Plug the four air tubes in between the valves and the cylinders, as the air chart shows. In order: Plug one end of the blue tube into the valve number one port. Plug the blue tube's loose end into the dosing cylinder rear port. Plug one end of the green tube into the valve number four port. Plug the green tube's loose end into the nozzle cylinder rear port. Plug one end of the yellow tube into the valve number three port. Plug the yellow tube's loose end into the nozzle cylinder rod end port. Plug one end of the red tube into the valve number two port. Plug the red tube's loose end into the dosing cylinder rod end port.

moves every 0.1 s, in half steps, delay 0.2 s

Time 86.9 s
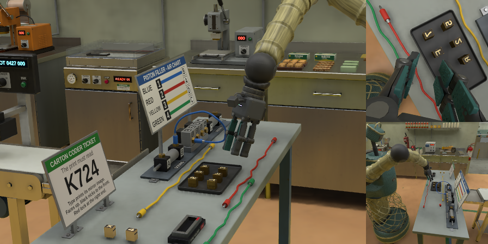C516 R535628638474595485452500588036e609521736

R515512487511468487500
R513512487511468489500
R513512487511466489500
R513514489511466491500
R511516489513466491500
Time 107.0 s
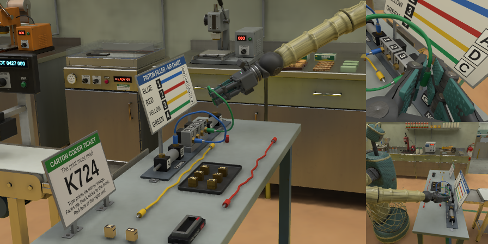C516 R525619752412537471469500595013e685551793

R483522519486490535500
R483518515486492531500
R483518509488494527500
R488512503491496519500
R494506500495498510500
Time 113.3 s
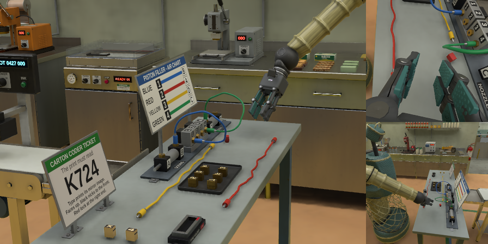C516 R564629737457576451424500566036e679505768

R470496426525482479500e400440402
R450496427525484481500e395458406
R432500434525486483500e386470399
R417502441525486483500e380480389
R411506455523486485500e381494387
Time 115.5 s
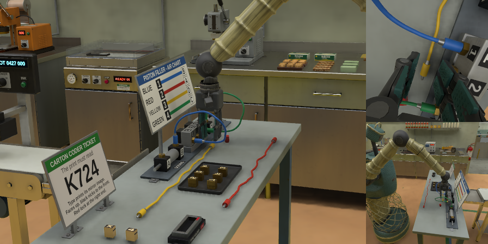C516 R518640715500600500407500536036e607500702

R500512500500498500484
R500526500
R500536500
R500536498
R500528498
R500518500
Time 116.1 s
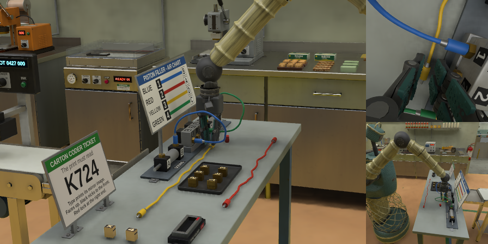C516 R518646715500600500406500535020e604504702

R500508500
R500502500
hold
hold
R500500500500500500480
hold
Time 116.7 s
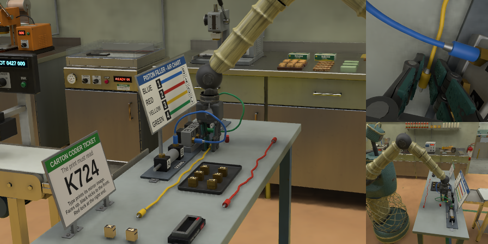C516 R518649715500600500406500535020e602506702

hold
hold
hold
hold
R500488500
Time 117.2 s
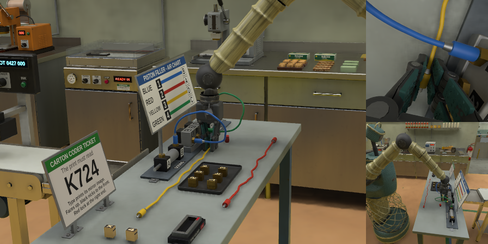C516 R518649715500600500406500535013e602506702

R502470500
R506452500500492500500
R514440505500480500500e539466518
R520442507500472500500e544466527
R526456508500468498500e540474528
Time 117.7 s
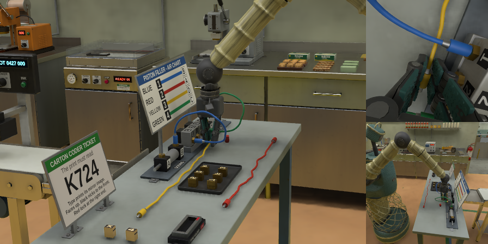C516 R519642715500600500405500530013e608500703

R524470501500464498500e533480526
R520480497500464500500
R516486495500464500500
R514492493500464498500
R512496493500464498500
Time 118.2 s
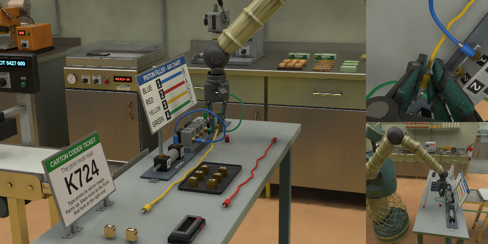C516 R525632716500600500400500498013e617494710

R512500493500466500500
R514502495500466500500
R512504499500464500500e514506533
R510506501500464500500e512510537
R512510503500464500500
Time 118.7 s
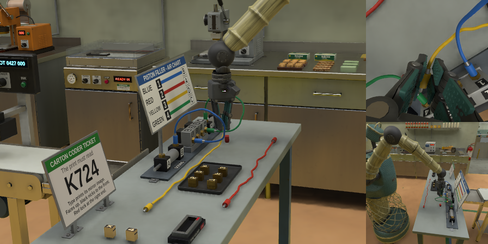C516 R529632714500600500406500465013e620495717

R514510503500464500500
R512508505500464500500
R510510509500466500500
R507512510500466500500
R505514510500464500500
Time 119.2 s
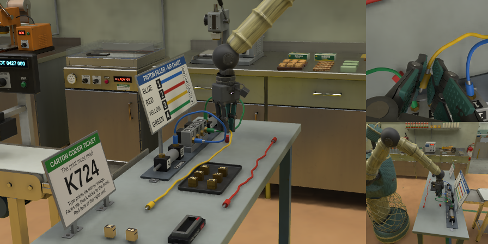C516 R532634715500600500424500435013e623497725

R501512510500464500500e504522536
R493512514500464500500e500528536
R483514519500464500500e494532534
R475514517500470500500e488532527
R471508514502478500500e487526519
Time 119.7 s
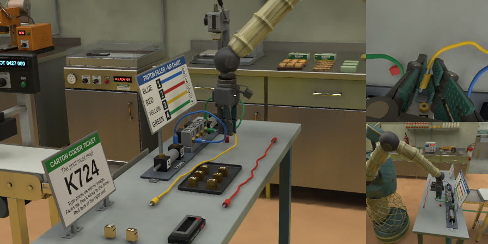C516 R532638719500600500451500413013e623504734

R479504511502488500500e489518509
R490500503500496500500e496508502
hold
hold
R502500500
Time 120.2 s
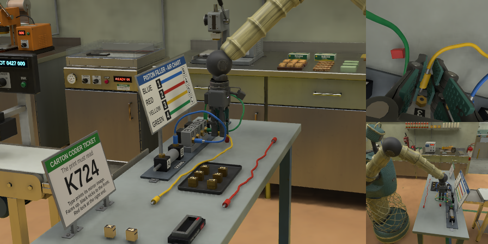C516 R527640722500600500464500407013e621508737

R496500500
R486500497
R480500497
R478500501
R482498503
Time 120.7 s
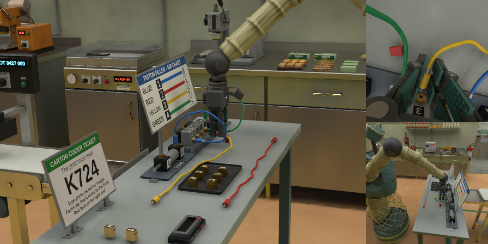C516 R524640721500600500464500407013e619509736

R486500503
R492500502
R494498502
hold
hold
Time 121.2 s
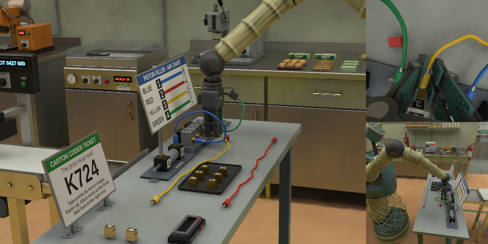C516 R521640722501600500464500407013e617511736

hold
R494498502
R486496505
R486496505
R488498505
R490498503
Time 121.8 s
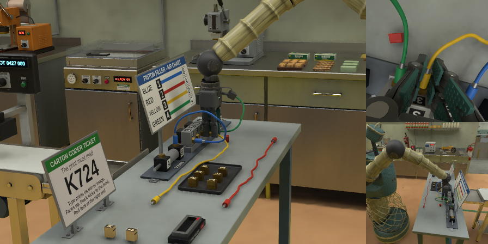C516 R519640723501600500464500407013e616512736

hold
R496498502502500504500
R502498498
R504498498
hold
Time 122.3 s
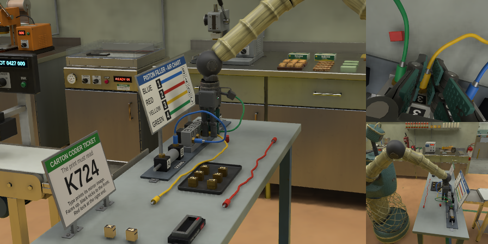C516 R519640723500600500464500407013e617512736

hold
R500498498
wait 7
R500500500500500500515
hold
hold
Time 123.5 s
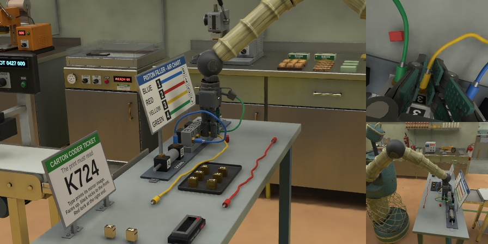C516 R519640723500600500464500407013e616512736

hold
R500494498
R502476498
R504452494500498500500
R503428486500492500500
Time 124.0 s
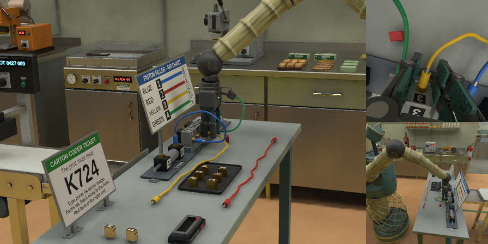C516 R519638723500600500464500407028e617510735

R502412474500488500500e528466494
R501412456500484498500e527466490
R497416444500482498500e519468479
R492424433500478500500e510474475
R486430427500474500500e502480472
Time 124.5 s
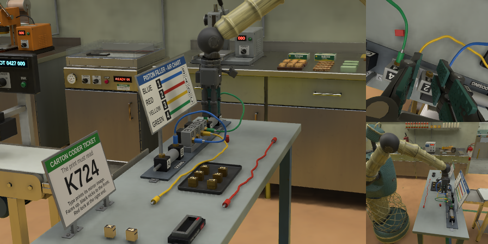C516 R519616714500600500476500403028e624501732

R479440421500472498500e488488469
R469452414500470498500
R461470412498468500500
R455482409498466500500
R453496409500464500500e448526463
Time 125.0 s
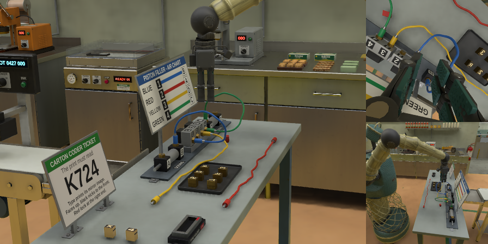C516 R512601691500600500504500400028e620498722

R455508409500464500508
R455518409500464500500
R455524411500464500500
R457532411500466502500e444542459
R461538412500466502500e448546459
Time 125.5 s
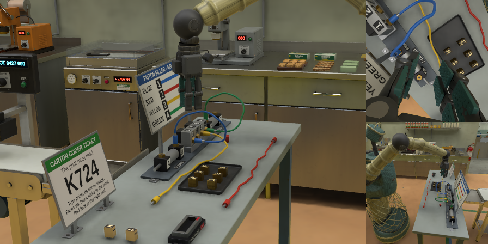C516 R500603666501600500538500407036e605507710

R465540412498466500500e449546455
R465542414498468500500e451548451
R467546414500468502500e453548449
R469552416500468502500e455552449
R469552418500468502500e457554447
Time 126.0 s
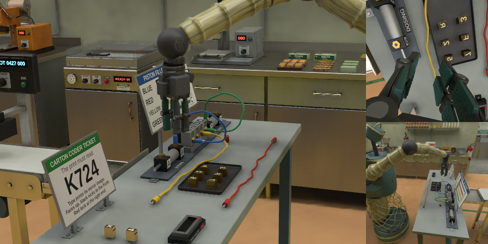C516 R490615642500600500565500424036e590520696

R471554418500468500500e459558445
R473556418500466500500e461560444
R474558424500466502500e465560446
R478558437500468502500
R483552451500472502500
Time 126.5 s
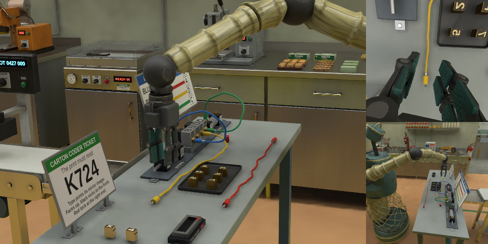C516 R482630619501600500586500449036e579537680

R490540469500480502500
R495528486500486502500
R498514496
R500504500498498500500
R500498500
